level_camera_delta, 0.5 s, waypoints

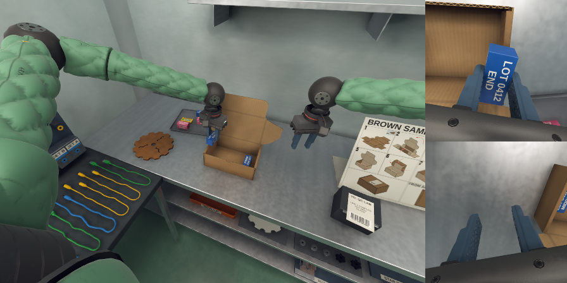R 321 453 461, 0 100 0, -100 0 -5, 40. L 0 531 595, 0 100 0, -85 -1 53, 30. Base. Camera 658, 0 69 73, 100 0 0

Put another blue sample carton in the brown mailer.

R501500500500500500500 L619501454500480499498 B500500500
